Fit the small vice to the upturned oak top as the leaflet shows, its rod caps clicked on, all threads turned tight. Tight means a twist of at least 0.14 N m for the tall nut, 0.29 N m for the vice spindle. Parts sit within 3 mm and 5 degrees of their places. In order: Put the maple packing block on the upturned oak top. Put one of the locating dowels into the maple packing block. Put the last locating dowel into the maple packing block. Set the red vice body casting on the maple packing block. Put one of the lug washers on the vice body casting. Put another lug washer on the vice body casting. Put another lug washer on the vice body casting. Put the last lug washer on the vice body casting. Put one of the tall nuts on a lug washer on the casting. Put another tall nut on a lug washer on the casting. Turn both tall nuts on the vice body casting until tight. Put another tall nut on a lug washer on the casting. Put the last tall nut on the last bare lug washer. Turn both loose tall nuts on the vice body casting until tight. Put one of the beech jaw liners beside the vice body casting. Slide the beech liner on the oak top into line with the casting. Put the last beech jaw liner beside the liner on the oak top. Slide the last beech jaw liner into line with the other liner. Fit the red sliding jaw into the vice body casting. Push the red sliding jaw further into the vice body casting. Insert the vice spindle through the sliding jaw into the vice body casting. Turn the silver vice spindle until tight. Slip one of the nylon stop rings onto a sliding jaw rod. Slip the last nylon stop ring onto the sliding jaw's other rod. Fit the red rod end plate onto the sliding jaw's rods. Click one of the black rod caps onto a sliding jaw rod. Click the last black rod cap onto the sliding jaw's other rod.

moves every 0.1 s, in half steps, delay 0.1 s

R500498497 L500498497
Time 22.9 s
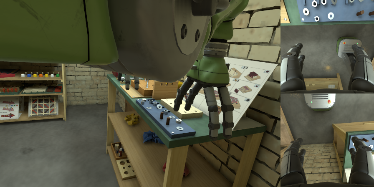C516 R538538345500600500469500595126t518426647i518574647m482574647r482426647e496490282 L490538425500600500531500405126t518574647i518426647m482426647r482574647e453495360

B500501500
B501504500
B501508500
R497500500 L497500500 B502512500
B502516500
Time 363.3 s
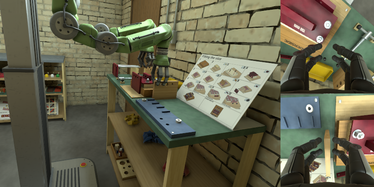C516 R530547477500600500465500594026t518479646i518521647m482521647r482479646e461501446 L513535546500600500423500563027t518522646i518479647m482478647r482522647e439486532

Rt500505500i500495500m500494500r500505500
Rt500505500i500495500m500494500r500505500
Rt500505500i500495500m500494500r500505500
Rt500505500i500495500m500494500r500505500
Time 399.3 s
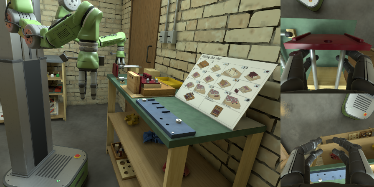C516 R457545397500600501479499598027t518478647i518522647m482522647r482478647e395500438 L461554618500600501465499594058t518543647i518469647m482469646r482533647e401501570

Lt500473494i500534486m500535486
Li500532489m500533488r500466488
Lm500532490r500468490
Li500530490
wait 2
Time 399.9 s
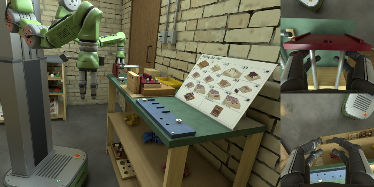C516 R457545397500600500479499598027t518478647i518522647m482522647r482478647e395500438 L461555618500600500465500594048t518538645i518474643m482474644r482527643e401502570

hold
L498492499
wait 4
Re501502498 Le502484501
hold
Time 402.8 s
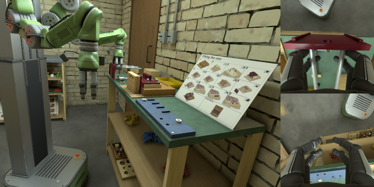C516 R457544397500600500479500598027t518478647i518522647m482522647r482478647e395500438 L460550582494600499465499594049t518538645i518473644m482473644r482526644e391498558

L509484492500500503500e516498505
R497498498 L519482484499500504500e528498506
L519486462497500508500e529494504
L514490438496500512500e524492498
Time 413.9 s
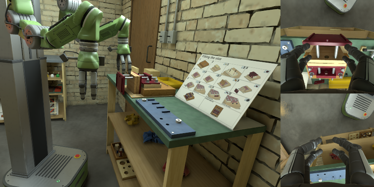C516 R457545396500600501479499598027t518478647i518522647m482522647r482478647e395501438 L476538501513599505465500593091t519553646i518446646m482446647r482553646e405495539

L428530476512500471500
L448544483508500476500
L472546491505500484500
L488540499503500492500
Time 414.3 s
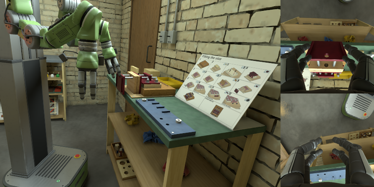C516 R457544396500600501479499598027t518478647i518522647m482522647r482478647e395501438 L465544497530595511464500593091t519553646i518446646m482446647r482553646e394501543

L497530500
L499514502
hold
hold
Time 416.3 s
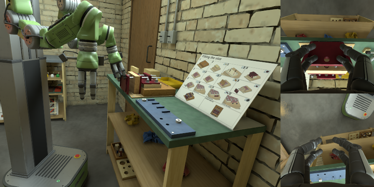C516 R456544396500600501479499598027t518478647i518522647m482522647r482478647e395501438 L474548500530595512465500594068t519542647i518459647m482463646r482537646e398504541

L537488520m500487501r500512501
L531500515m500491500r500508500
L525500514m500495500
L518498509r500503500
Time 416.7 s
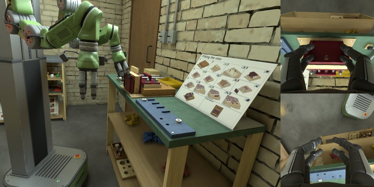C516 R457545397500600501479499598027t518478647i518522647m482522647r482478647e395501438 L481547503531594512465500594070t518543647i518457647m482452647r482547647e400504541

L508496506m500499500r500501500
L504496505m500501500
Lr500499500
Lm500503500r500498500
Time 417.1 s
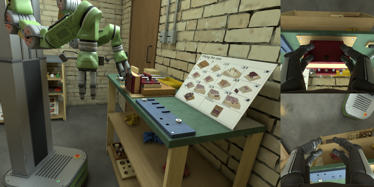C516 R457544396500600501479499598027t518478647i518522647m482522647r482478647e395501438 L482547504531594512465499594070t518543647i518457647m482452647r482548647e401504540

Lm500503500r500497500
Lm500504500r500496500
Lm500505500r500495500
Lm500506500r500494500
Lm500506500r500493500
Lm500506500
Lt500499500i500501500m500504500r500496500
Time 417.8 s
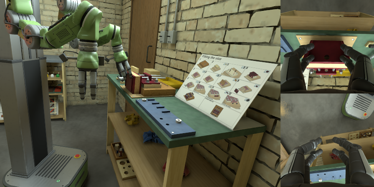C516 R457544396500600501479499598027t518478647i518522647m482522647r482478647e395501438 L482547504532594512465499594070t518543647i518457647m482455647r482545647e401504540

L493492500t500494500i500507500m500506500r500494500
L479480494t500488500i500512500m500511500r500489500
L470474500t500488500i500512500m500512500r500488500
L466470512499500502500t500489500i500512500m500512500r500488500
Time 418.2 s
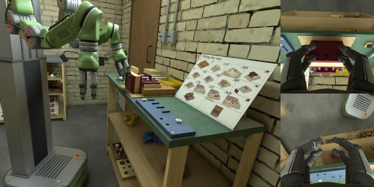C516 R457545396500600501479499598027t518478647i518522647m482522647r482478647e395501438 L480544503532594512465500594055t518535647i518465647m482463647r482537647e400503541

L473472540498500506500i500505500m500505500r500495500
L484476568496498509500i500505500m500505500r500495500
Re501498498 L495484594495498514500t500496499i500504499m500504499r500496499e488500529
L500490607495500514500t500499500i500501500m500501500r500499500
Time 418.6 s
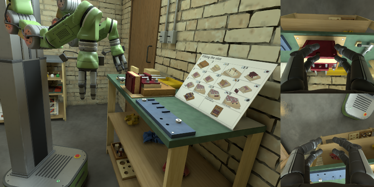C516 R457544396500600501479499598027t518478647i518522647m482522647r482478647e395501438 L475539513528596510465500593038t518527647i518473647m482471647r482529647e396501545

L505498614495500516500i500501500m500502500r500498500
L508502613496500519500t500501500
L509516609494500521500
L510528604493500522500
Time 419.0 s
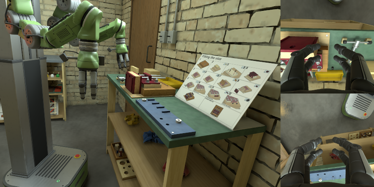C516 R457544396500600501479499598027t518478647i518522647m482522647r482478647e395500438 L477539536515599506465500594036t518526647i518474647m482473647r482527647e395501550

L507538605494500521500
L502538604495498516500
L496538599497498510500
L490534590499500504500
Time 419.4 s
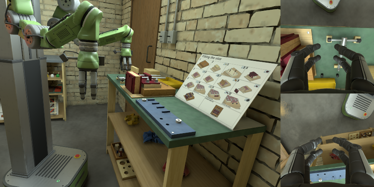C516 R457545396500600501479499598027t518478647i518522647m482522647r482478647e395500438 L478547557501600501464500593036t518526647i518474647m482474647r482526647e401500554

L488534576
L490534557
L493532537
L497528518500500500500
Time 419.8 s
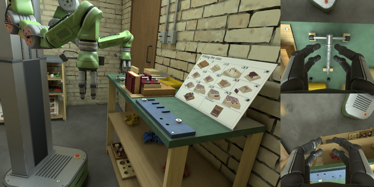C516 R457544397500600501479499598027t518478647i518522647m482522647r482478647e395500438 L476554572500600500465500594036t518526647i518474647m482474647r482526647e402504558

L498518506
hold
L497500500
hold
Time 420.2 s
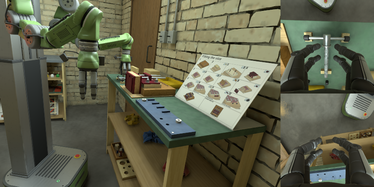C516 R457544396500600501479499598027t518478647i518522647m482522647r482478647e395500438 L476558574500600500465500594036t518526647i518474647m482474647r482526647e401506559

hold
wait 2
L500500500
hold
L498500499
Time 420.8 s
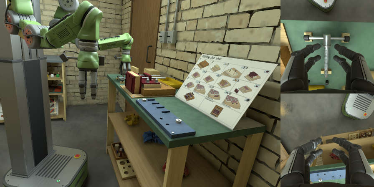C516 R457544396500600501479499598027t518478647i518522647m482522647r482478647e395500438 L476558573500600500465500594036t518526647i518474647m482474647r482526647e401506559

hold
hold
L498516499e498496499
L498534499
L498538499
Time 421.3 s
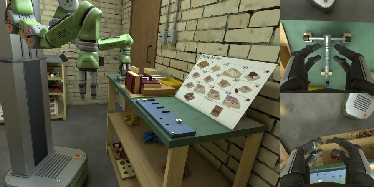C516 R457544397500600501479499598027t518478647i518522647m482522647r482478647e395500438 L476560573500600500465500594036t518526647i518474647m482474647r482526647e401505558

L500528500501500498500
L500514500
hold
hold
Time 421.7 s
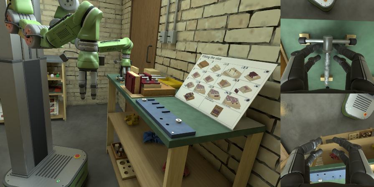C516 R457544397500600501479499598027t518478647i518522647m482522647r482478647e395500438 L477566573500600500465500594036t518526647i518474647m482474647r482526647e401507558

L497498500t500497500i500503500m500503500r500497500
Lt500495500i500505500m500505500r500495500
Lt500495500
Lt500495500i500505500m500505500r500495500
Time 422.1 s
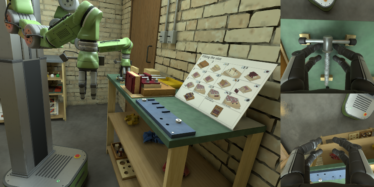C516 R457544396500600501479499598027t518478647i518522647m482522647r482478647e395500438 L476565573500600500465500594028t518522647i518478647m482477647r482522647e401507558

Lt500495500i500505500m500505500r500495500
Lt500495500i500505500m500505500r500495500
Lt500500499i500505500m500505500r500495500
Lt500501500i500500499m500505500r500495500
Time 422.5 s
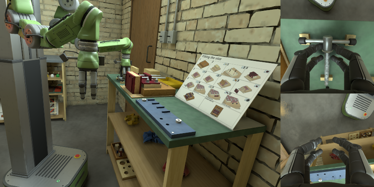C516 R457544397500600501479499598027t518478647i518522647m482522647r482478647e395500438 L476565573500600500465500594022t518519647i518481647m482482647r482518647e401507558

Lm500505500r500495500
Li500499500m500505500r500495500
Lm500505500r500500499
Lt500493498i500508498m500508497r500491497
Lt500487495i500517493m500516492r500483492
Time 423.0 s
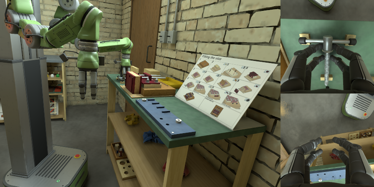C516 R457544396500600501479499598027t518478647i518522647m482522647r482478647e395500438 L476565573500600500465500594024t518520647i518481647m482486647r482515647e401507558

Lt500483493i500523490m500523488r500476489
hold
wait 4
L499494502
hold
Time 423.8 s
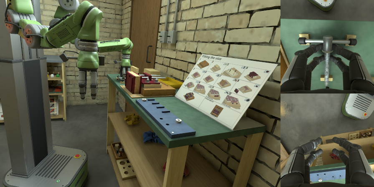C516 R457544397500600501479499598027t518478647i518522647m482522647r482478647e395500438 L476566573500600500465500594018t518518646i518483646m482488646r482513646e401507558

hold
hold
L498480499
L496462495
L489454482500500500500
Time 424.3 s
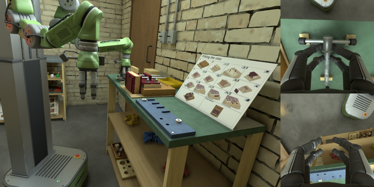C516 R457544397500600501479499598027t518478647i518522647m482522647r482478647e395500438 L477564573500600500465500594018t518517646i518483646m482488646r482513646e401507558

L479456464
L467464443500500503500
L458476426
L454484418
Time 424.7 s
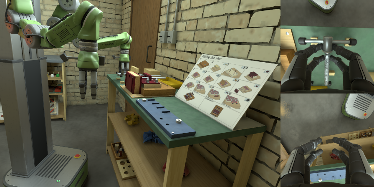C516 R457544397500600500479499598027t518478647i518522647m482522647r482478647e395500438 L473556566499600500465499594018t518518646i518483646m482488646r482513646e397503556

L454490418499500502500e463498490
L452490417e468504493
L452490417499500502500e468500496
L453490420
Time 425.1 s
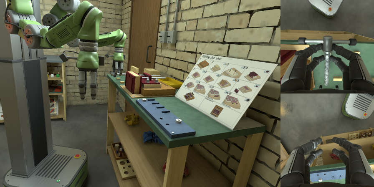C516 R457544396500600501479499598027t518478647i518522647m482522647r482478647e395500438 L462553546499600501465499593018t518517646i518483646m482488646r482513646e386503554

L451490419e474494501
L449488417e480500503
L452488417e486498505
Re500498500 L455488417500500500500e496504502
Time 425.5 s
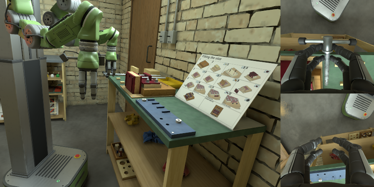C516 R457544396500600501479499598027t518478647i518522647m482522647r482478647e395500438 L453552531499600501465499593018t518517646i518483646m482488646r482513646e382502555

L458488416
L465488414498500499500
L473486412
L487486410
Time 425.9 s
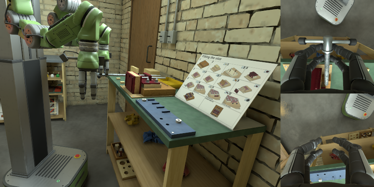C516 R457545396500600501479499598027t518478647i518522647m482522647r482478647e395500438 L445550514499600501464498593018t518517646i518483646m482488646r482513646e382502554

L504486411
L520488423498500499500
L529490442497502498500
L531492468
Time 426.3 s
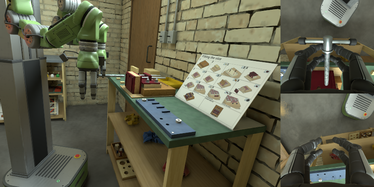C516 R457544396500600500479499598027t518478647i518522647m482522647r482478647e395500438 L445548496499600502465498593018t518517646i518483646m482488646r482513646e390499547

L527492490
L515496504
hold
hold
